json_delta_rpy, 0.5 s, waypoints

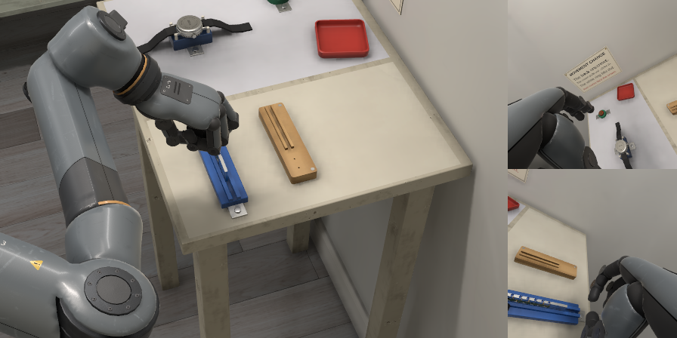R 523 -167 960, 7 -2 -100, 79 -60 7, 4, tips 17 32 107, 25 61 109, 6 44 75, -13 41 66. L 573 99 1173, 0 0 -100, -100 0 0, 96, tips 17 13 122, 29 -106 123, 6 -107 125, -18 -107 121. Base. Camera 163 -846 1798, 36 55 -76, 84 -55 0

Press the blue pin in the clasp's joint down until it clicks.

{"done": true}
